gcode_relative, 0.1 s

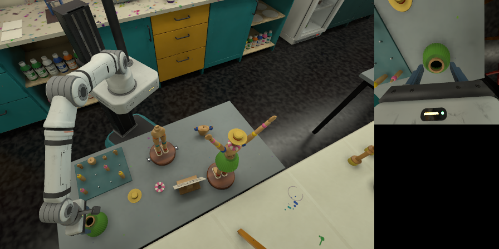R 460 -562 808, 0 0 -100, 78 -62 0, 68. Base. Camera 843 -414 1662, -35 46 -82, 79 61 1

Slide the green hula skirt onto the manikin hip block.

G91 G1 X-0.1 Y0.2 Z-1.6
